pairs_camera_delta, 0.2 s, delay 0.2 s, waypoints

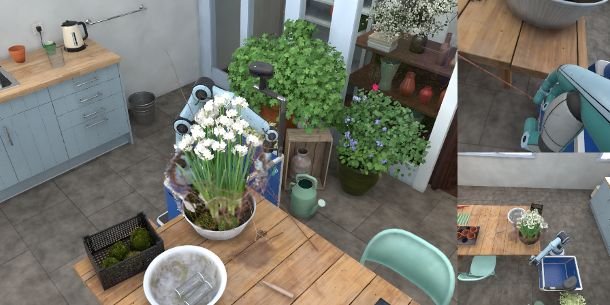R 233 145 2347, 42 73 53, -81 57 -14, 17, tips 20 32 128, 21 80 130, 7 52 88, -12 48 78, -25 47 71. Camera 2360, 0 -79 -61

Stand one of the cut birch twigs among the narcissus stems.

position x=-11 y=+17 z=+5 rotation rx=-0.4 ry=+0.1 rz=+0.1 thumb thumb_x=+0 thumb_y=+0 thumb_z=+0 index index_x=-1 index_y=+0 index_z=+0 middle middle_x=+0 middle_y=+0 middle_z=+0 ring ring_x=+0 ring_y=+0 ring_z=-1 little little_x=+0 little_y=+0 little_z=+0
